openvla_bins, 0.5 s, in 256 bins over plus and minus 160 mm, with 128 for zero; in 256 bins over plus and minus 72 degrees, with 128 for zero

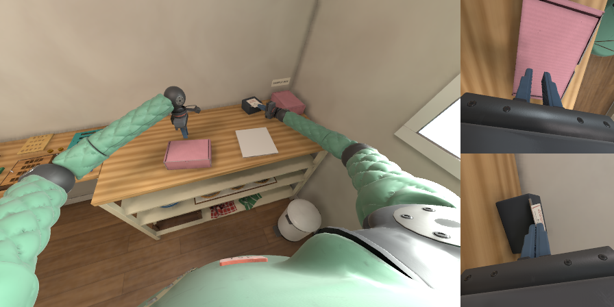R 214 -346 1122, -66 -47 58, -7 -74 -67, 0. L -234 -99 807, 1 67 74, 7 74 -67, 18. Base. Head -15 49. Camera 711, 0 -65 -76

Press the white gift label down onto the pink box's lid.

146 131 65 128 128 128 1 128 128 127 128 128 128 41 128 128 128 128 128
